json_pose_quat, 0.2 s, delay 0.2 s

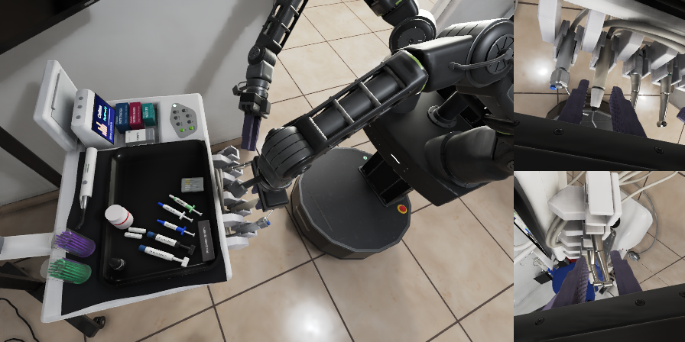R 567 -143 756, 43 74 -51, -60 -19 -78, 32. L 612 29 782, 2 -14 -99, -15 -98 13, 31. Camera 767 231 1364, -27 -41 -87, -91 40 10
{"right": {"position": [0.567, -0.143, 0.756], "rotation": [0.494, -0.771, 0.401, -0.023], "gripper": 0.032}, "left": {"position": [0.612, 0.029, 0.782], "rotation": [0.069, 0.995, -0.074, 0.015], "gripper": 0.031}}

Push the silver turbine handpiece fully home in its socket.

{"right": {"position": [0.538, -0.193, 0.817], "rotation": [0.494, -0.771, 0.400, -0.021]}, "left": {"position": [0.611, 0.038, 0.872], "rotation": [0.068, 0.995, -0.073, 0.013]}}
